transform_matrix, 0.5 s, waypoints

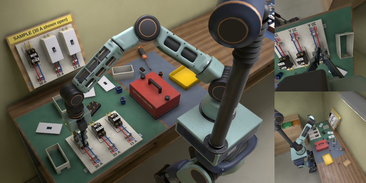R 317 488 877, 0 0 -100, 0 100 0, 7. Base. Camera -398 763 1920, 55 -44 -71, -62 -79 1
matrix: -1.000 -0.004 -0.003 0.317 -0.004 1.000 0.000 0.488 0.003 0.000 -1.000 0.877; gripper: 0.007
base: 0.000 0.000 0.000

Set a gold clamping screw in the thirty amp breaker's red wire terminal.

matrix: -1.000 -0.004 -0.003 0.317 -0.004 1.000 0.000 0.488 0.003 0.000 -1.000 0.870; gripper: 0.023
